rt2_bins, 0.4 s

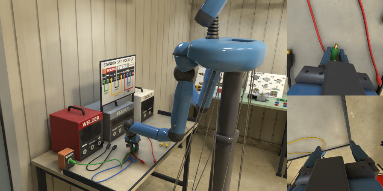R 390 -492 981, 0 0 -100, 0 -100 0, 94. L 436 177 857, 9 -38 -92, -98 -22 0, 29. Base. Camera -523 1405 1713, 56 -77 -29, -80 -60 3

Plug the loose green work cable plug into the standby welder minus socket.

0 128 128 128 128 128 128 0 128 128 127 128 128 128 175 128 128 128
